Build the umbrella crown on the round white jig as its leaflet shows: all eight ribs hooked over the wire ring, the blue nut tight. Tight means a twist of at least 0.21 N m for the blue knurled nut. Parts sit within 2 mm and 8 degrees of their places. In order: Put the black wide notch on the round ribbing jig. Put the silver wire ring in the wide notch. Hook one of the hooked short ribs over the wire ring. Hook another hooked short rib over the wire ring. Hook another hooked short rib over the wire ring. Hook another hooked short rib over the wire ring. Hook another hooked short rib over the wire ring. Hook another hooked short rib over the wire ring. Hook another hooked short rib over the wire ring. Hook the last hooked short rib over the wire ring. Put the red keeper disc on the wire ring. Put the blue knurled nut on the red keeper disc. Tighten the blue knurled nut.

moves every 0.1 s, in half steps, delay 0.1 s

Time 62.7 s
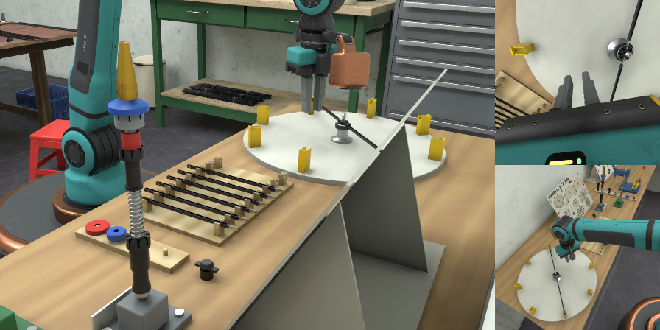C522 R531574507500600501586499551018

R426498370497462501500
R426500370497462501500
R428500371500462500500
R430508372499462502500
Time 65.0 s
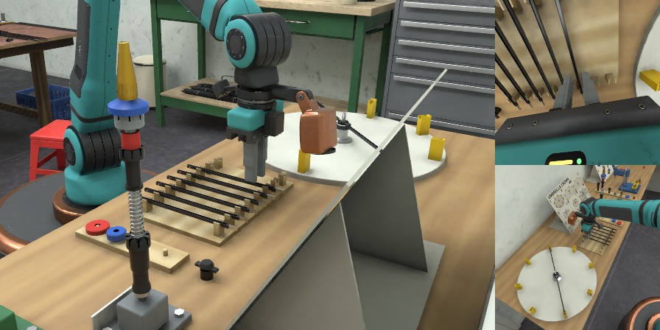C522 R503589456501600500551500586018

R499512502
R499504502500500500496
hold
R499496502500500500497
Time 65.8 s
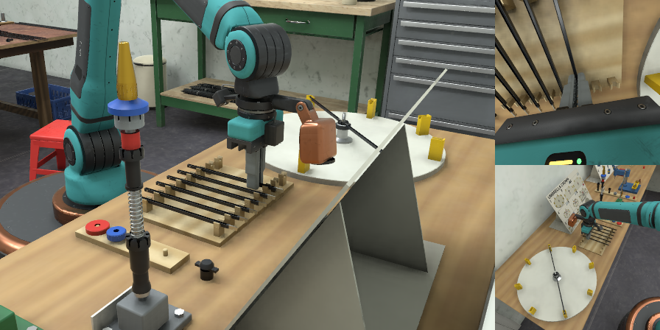C522 R503592456500600500551500586004

R508420511500502500504
R521398525500510500500
R549412556500538500500
R576444584500568500500
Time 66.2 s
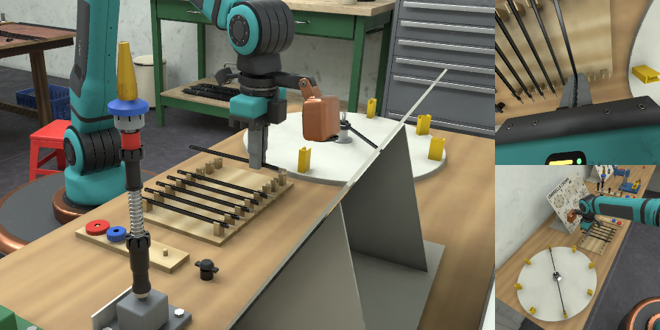C522 R504581458500600500552500585004

R591480602500590500500
R592492605500600500500
R590496604500606500500
R589496601500608500500
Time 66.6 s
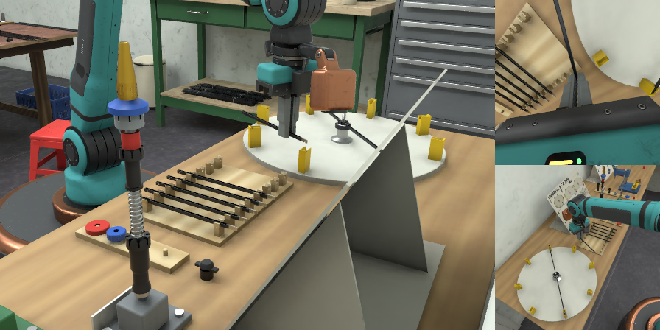C522 R519574474500600499587500549004

R589498601501608498500
R589498601501606498500
R589498601503606499500
R589498601503606499500
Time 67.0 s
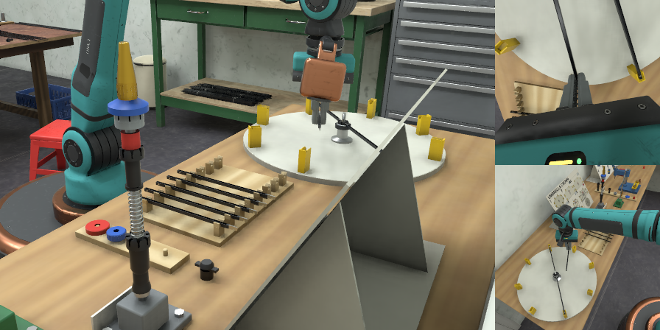C522 R536574492500600499599500483004

R589500601503608499500
R588498601500606500500
R586500600500602500500
R582506594501586498500
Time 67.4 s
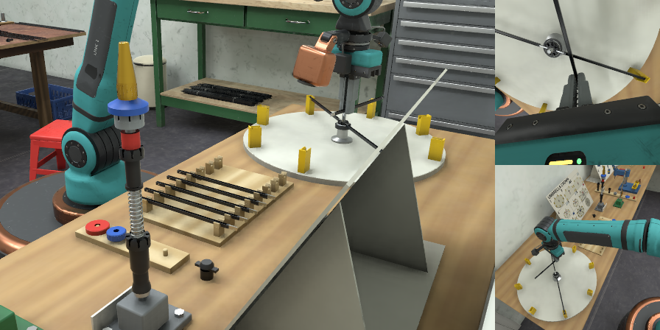C522 R552574511500600499566500425004

R574514583503564499500
R552522559503536499500
R530526534503516499500
R509518513
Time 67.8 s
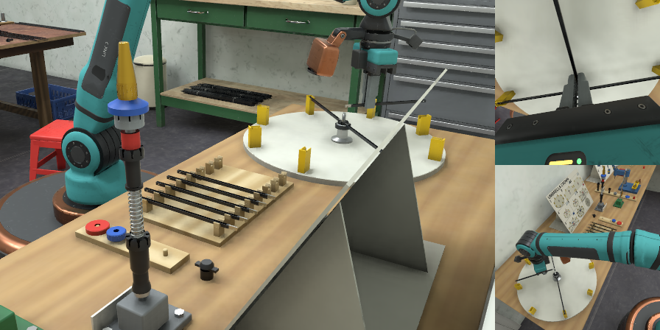C522 R566576527499600499527500404004

hold
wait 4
R498496499
hold
R496496498
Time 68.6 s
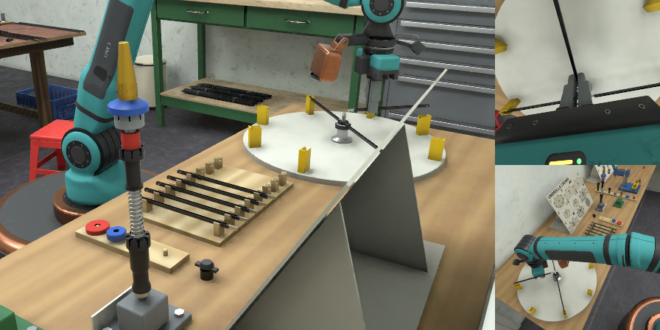C522 R568579528500600500525500403004

hold
hold
hold
R497512501
R497526501
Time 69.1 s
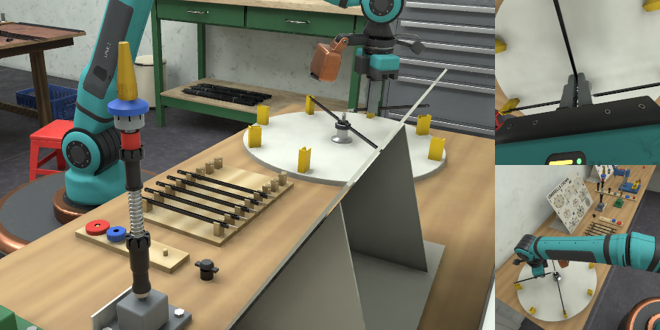C522 R568579528500600500525500403004

R499532502
R498524499
R498518499
R498512499
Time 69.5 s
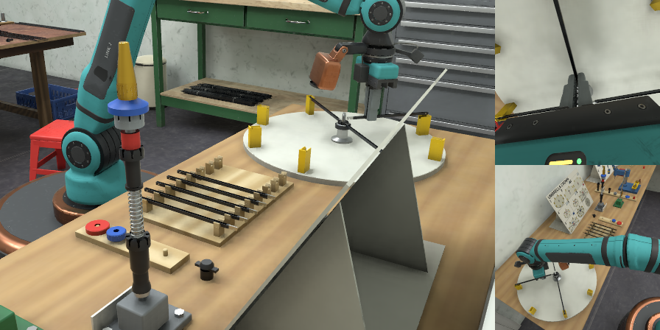C522 R568584528500600500525500403004

R497506501
hold
hold
hold
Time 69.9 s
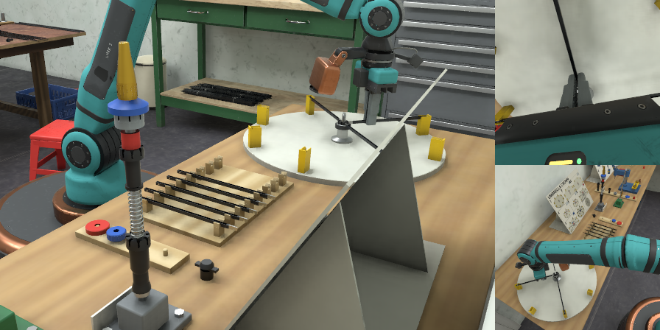C522 R568586528500600500525500403004

R498498499500500500514
hold
hold
R497496501
R497492501
